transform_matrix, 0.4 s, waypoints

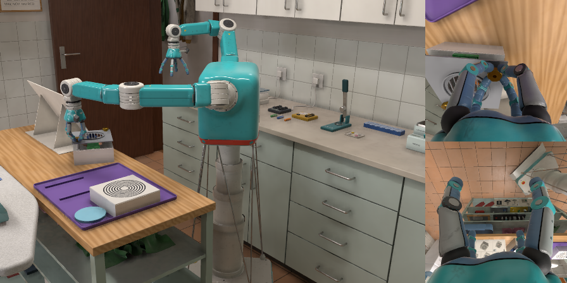R 326 -419 288, 0 0 -100, 0 100 0, 126, tips 0 -73 123, 72 0 123, 0 72 123, -72 0 123. L 625 225 116, 0 0 -100, 32 95 0, 20, tips 0 13 122, 15 0 123, 0 -21 122, -17 0 122. Base. Camera -89 1948 710, 8 -94 -32, -100 -9 1
right matrix: -1.000 -0.002 -0.002 0.326 -0.002 1.000 0.002 -0.419 0.002 0.002 -1.000 0.288; gripper: 0.126; thumb: 0.000 -0.073 0.123; index: 0.072 0.000 0.123; middle: 0.000 0.072 0.123; ring: -0.072 0.000 0.123
left matrix: -0.948 0.317 -0.004 0.625 0.317 0.948 0.003 0.225 0.004 0.001 -1.000 0.116; gripper: 0.020; thumb: 0.000 0.013 0.122; index: 0.015 0.000 0.123; middle: 0.000 -0.021 0.122; ring: -0.017 0.000 0.122
base: 0.000 0.000 0.000

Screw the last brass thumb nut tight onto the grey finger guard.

left matrix: -0.366 0.931 -0.006 0.629 0.931 0.366 0.006 0.224 0.008 -0.003 -1.000 0.114; gripper: 0.005; thumb: 0.000 0.004 0.119; index: -0.001 -0.005 0.115; middle: 0.002 -0.002 0.113; ring: 0.001 -0.004 0.113
base: 0.000 0.000 0.001
